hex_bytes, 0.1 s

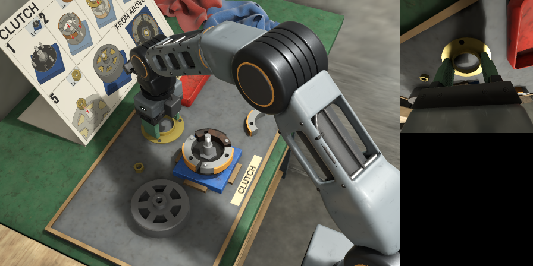R -99 790 669, 0 100 0, 61 0 79, 56. Base. Camera 822, -1 78 63, 100 2 0

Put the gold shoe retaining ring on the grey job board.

80380180880080080081C800800800
